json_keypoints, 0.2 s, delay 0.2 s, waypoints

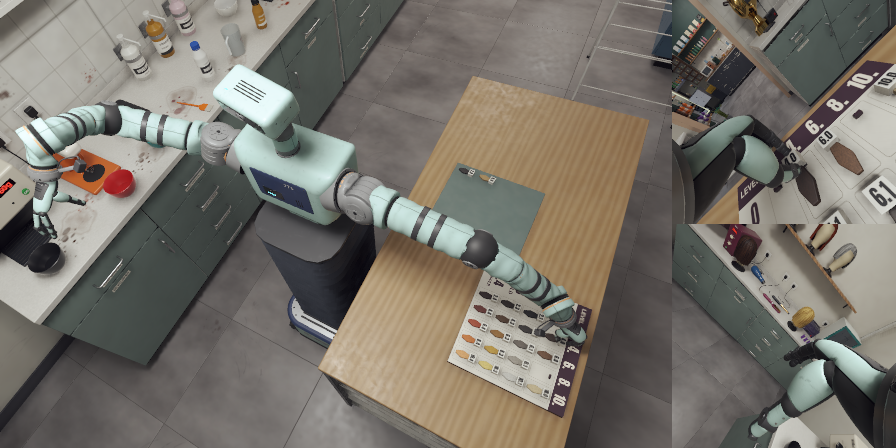R 441 -343 1429, 0 0 -100, 100 0 0, 81, tips 13 -10 103, 18 89 104, 3 90 105. L 13 854 933, 3 -5 -100, 1 -100 5, 6, tips 13 -26 104, 13 -52 105, 5 -37 53. Base. Camera 529 557 2213, -39 -33 -86, -48 87 -12
{"right": {"points": [441.3, -343.4, 1548.8, 390.9, -343.3, 1428.9, 491.5, -343.3, 1428.8], "thumb": [12.6, -10.3, 103.3], "index": [17.8, 89.0, 104.3], "middle": [3.4, 89.6, 105.3]}, "left": {"points": [9.0, 860.6, 1052.4, 13.1, 841.4, 933.3, 12.8, 867.0, 931.9], "thumb": [13.0, -26.4, 104.0], "index": [12.9, -52.0, 105.2], "middle": [5.1, -37.3, 53.5]}, "base": [0.0, 0.0, 0.000]}

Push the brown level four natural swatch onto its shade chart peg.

{"right": {"points": [441.5, -343.4, 1549.0, 391.0, -343.4, 1429.0, 491.6, -343.4, 1428.9]}, "left": {"points": [9.4, 860.0, 1043.5, 12.4, 843.5, 924.2, 12.4, 863.5, 923.1], "thumb": [13.9, -37.9, 100.4], "index": [14.6, -40.8, 101.7], "middle": [5.0, -37.3, 53.4]}, "base": [-0.4, -0.6, 0.000]}
